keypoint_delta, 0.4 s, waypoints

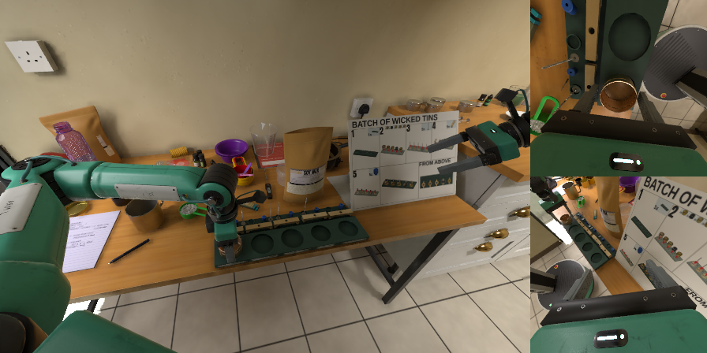R 449 289 443, -72 64 27, 35 0 94, 100. L -96 481 319, 0 100 0, 20 0 -98, 74. Base. Head 18 38. Camera 522, 0 62 79, 100 0 0

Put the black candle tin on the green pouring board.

R499500500501500500501499500 L500487500500501497499500506 B500500500 E499500
